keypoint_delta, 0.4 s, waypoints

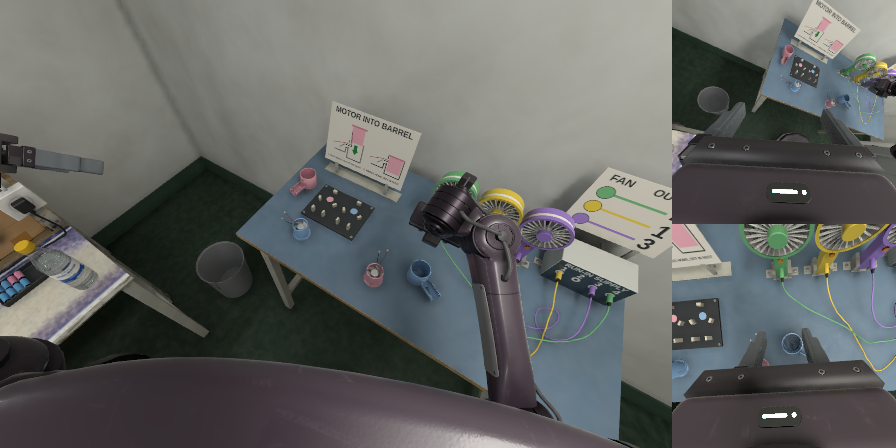R 233 545 352, 24 90 37, 84 0 -54, 51. L -412 305 322, 47 73 50, 88 -32 -36, 110. Base. Camera 740, 0 82 57, 100 0 0

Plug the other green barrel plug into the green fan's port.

done
